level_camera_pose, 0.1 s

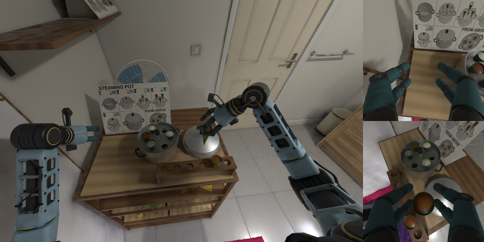R 94 392 386, -57 80 21, 35 1 94, 37, tips 19 -27 131, 19 27 131, -19 28 131, -19 -29 131. L -380 418 359, -13 74 66, 98 0 19, 51, tips 18 34 131, 19 -34 131, -19 -34 131, -19 34 131. Base. Camera 652, 0 69 73, 100 0 0
R523598347443580521535501594037t500500500i500500500m500500500r500500500 L405605340487574566598500519051t500500500i500500500m500500500r500500500 B500500500

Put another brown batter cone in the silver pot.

R508597356443579522536500593038m500496499r500505499 L405605340487574566598500519052t500501500
